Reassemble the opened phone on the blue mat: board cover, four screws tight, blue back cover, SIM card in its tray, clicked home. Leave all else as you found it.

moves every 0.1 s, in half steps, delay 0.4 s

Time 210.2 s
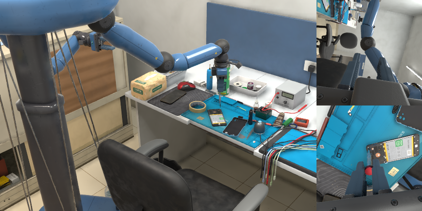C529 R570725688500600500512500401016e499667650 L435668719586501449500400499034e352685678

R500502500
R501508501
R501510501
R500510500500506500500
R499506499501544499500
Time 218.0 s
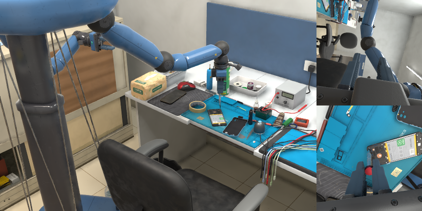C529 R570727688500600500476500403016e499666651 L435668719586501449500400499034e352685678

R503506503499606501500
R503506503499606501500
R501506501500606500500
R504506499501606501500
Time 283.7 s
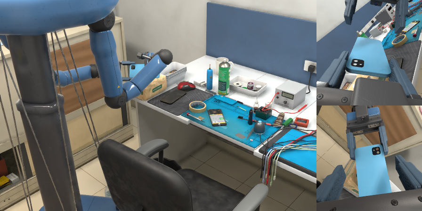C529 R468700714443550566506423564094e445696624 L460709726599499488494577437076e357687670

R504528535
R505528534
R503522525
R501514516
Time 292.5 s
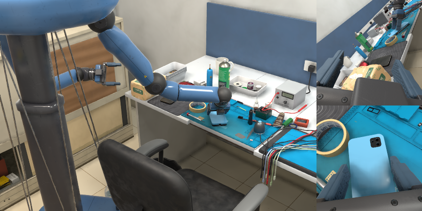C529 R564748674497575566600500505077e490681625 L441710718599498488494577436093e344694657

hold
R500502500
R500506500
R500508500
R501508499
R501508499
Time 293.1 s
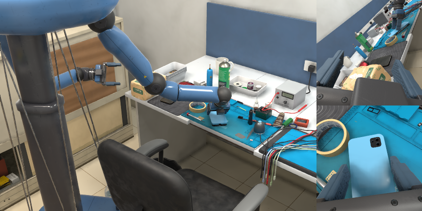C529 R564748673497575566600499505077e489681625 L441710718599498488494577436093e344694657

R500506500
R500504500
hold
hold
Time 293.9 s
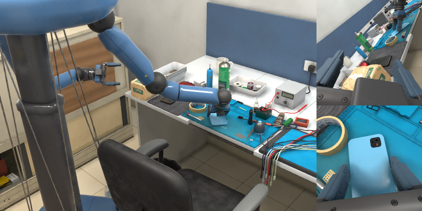C529 R564750673497575566600499505077e491680625 L441710718599498488494577436093e344694657

R500496500
R500490500
R497484500
R499480501
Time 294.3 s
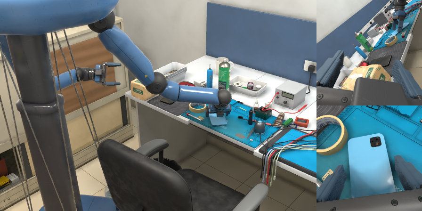C529 R564751673497575566600499505092e491680625 L441710718599498488494577436093e344694657

R500482500500500500460
R501494496500500500460
R500504492500500500460
hold
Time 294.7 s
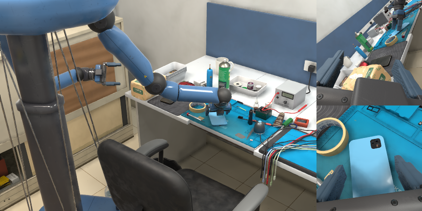C529 R564748674497575566600499505092e489681625 L441710718599498488494577436093e344694657

R500500497500500500460
R500500500500500500460
R500500500500500500460
R500500500500500500469
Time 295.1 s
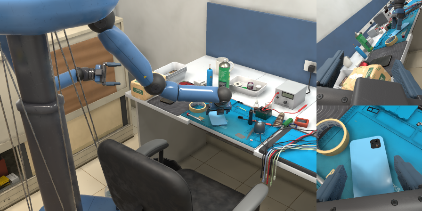C529 R564747672497575566600499505075e489681625 L441710718599498488494577436093e344694657

hold
R500504500
R500510500
R500512500
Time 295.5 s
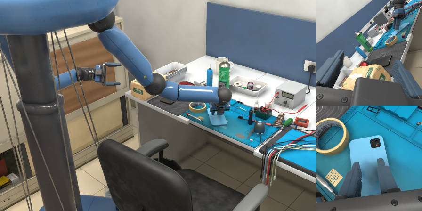C529 R564747672497575566600499505017e489681625 L441710718599498488494577436093e344694657

R500510500
R499512499
R499516499500500500500
R499520499
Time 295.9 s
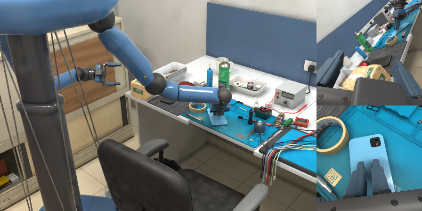C529 R564749673497575566600499505015e490681625 L441710718599498488494577436093e344694657

R499524499
R500524500
hold
hold
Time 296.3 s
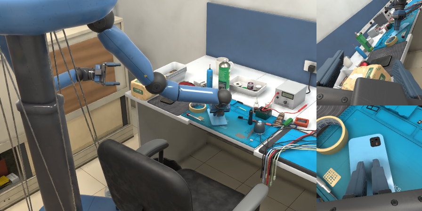C529 R564749672498574567600499505015e491680625 L440709718599498488494577436093e344694657

R500508500
R500494500499500501500
R500478506500500500500
R500466514
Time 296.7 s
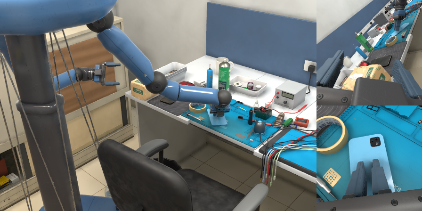C529 R564750672497574567600499505015e492680625 L440709718599498488494577436093e344694657

R497464531
R497468548
R498470555
R501474552
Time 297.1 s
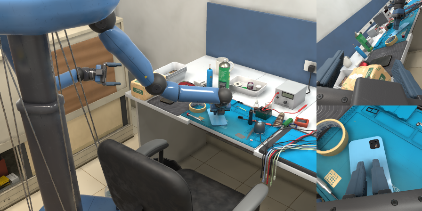C529 R565746674497574567600499505015e489682625 L441710718599498488494577436093e344694657

R501484533
hold
hold
hold
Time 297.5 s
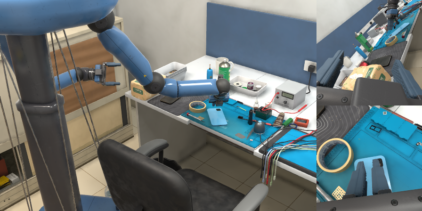C529 R564739685497575567600499505015e488681629 L441710718599498488494577436093e344694657

hold
hold
R500502500
hold
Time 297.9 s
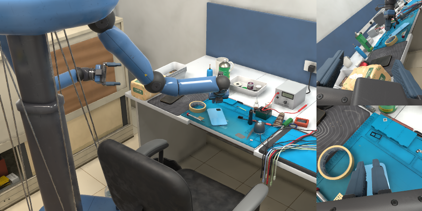C529 R564738686498574567600499505015e489681630 L441710718599498488494577436093e344694657

R500500500
hold
hold
hold
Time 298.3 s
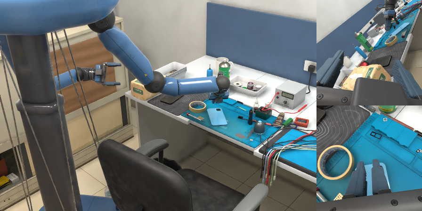C529 R564739686497574567600499505015e489681630 L441710718599498488494577436093e344694657

L500504500
Re496514499 L500510500e500512500
R500498500e496522499 L500514500e500518500
Re496524499 L500518500e500522500
Re496524499 L500522500e500522500
Re496530499 L499526499e500528500
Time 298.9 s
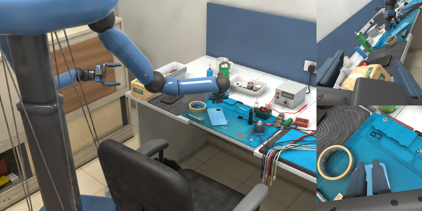C529 R564739686498574567600499505015e489682630 L441711718599498488494577436093e344695657

R500498500e496534499 L499530499e500532500
Re497536500 L500532500e500534500
Re499538499 L500536500e500536500
R500498500e500540500 L500538500e500540500
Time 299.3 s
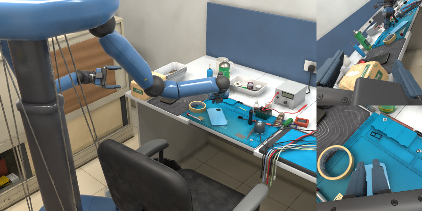C529 R564739686498574567600499505015e488688630 L441716718599498488494577436093e344700657

Re500542500 L500540500e500542500
R500498500e503540500 L500540500e500542500
Re503540500 L500542500e500540500
Re504538501 L500542500e501540501
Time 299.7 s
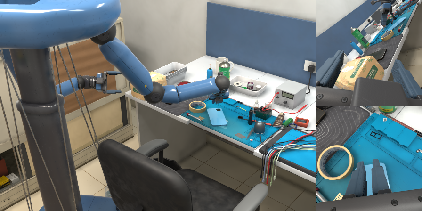C529 R564739686498575567600499505015e487696630 L441724718599498488494577436093e344708657

Re506538500 L500542500e500540500
Re506536500 L500542500e500540500
Re507536501 L499542499e500540500
Re507536501 L499538499e500540500
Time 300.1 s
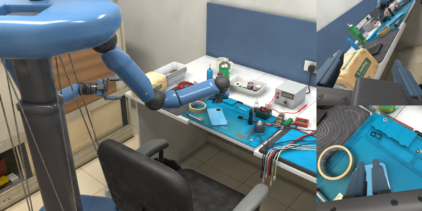C529 R564738686498575567600499505015e488705630 L441734718599498488494577436093e344717657

R500500500e507534501 L500534500e500540500
Re507532501 L500532500e500538500
Re507528501 L500530500e500532500
Re506522500 L500526500e500526500
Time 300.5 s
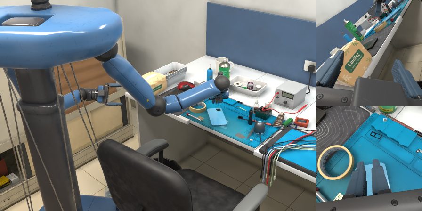C529 R564739686498574567600499505015e490713630 L441743718599498488494577436093e344726657

Re504518501 L500520500e500520500
Re503514500 L500516500e500516500
R500502500 L500512500e500512500
L500508500e500508500
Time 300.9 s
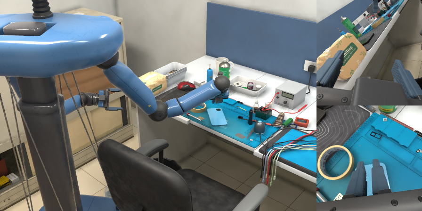C529 R564739686498574567600499505015e491719630 L441749718599498488494577436093e344734657

hold
hold
R499500504499496499510
R500508525485474490500
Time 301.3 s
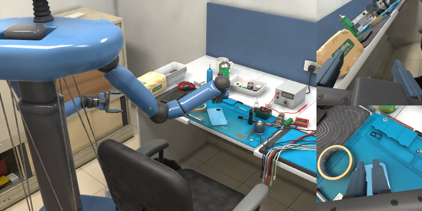C529 R564739686497574567600499505015e492722631 L441752718599498488494577436093e344737657

R501516550470452484500
R502518559465442484500
R502518559466438486500
R504514558470438490500
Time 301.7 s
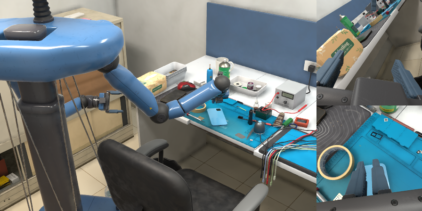C529 R564739688495578563599496513017e494720633 L441752718599498488494577436093e344737657

R502512554472440494500
R501506533483462497500
R498502510493486499500
R499502499499498499500
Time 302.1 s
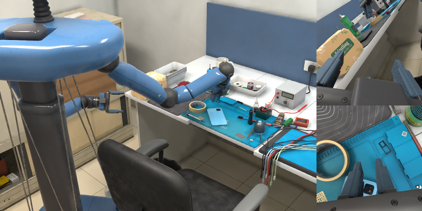C529 R565743702480591536582496557025e505705648 L441752718599498488494577436093e344737657

hold
hold
hold
R497510520500500500481
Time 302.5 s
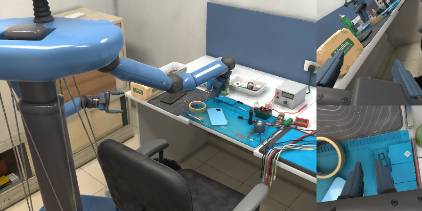C529 R565744706476594524570500571025e508696655 L441752718599498488494577436093e344737657

R493518541
R491522548
R493522544
R497522528501502501500
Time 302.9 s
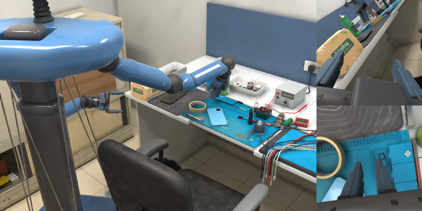C529 R565745708476594524570500571025e508696656 L441752718599498488494577436093e344737657

R503520514
R503512503501500499500
R500504500
hold
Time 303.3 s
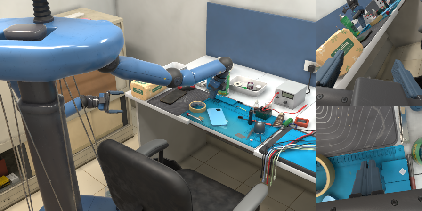C529 R563750717476594524570500571002e509690661 L441752718599498488494577436093e344737657

hold
hold
hold
R500498500
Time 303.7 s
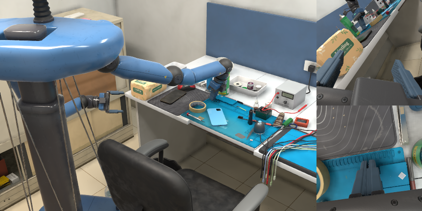C529 R563752717476594525570499571002e509689661 L441752718599498488494577436093e344737657

hold
hold
R500502500
R501506499
hold
R500502500
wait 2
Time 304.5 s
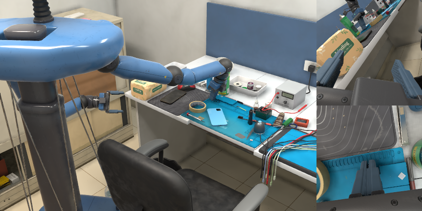C529 R563753717476594525570499571002e510689661 L441752718599498488494577436093e344737657

hold
R501500496
R504500493
R507500493
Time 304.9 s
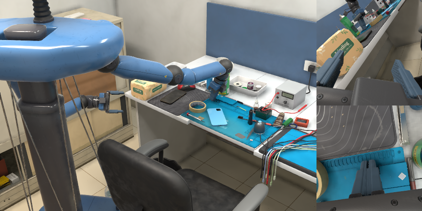C529 R563753717476594525570499571002e510688661 L441752718599498488494577436093e344737657

R507500493
R509500492
R509500492
R509500492
R507500493
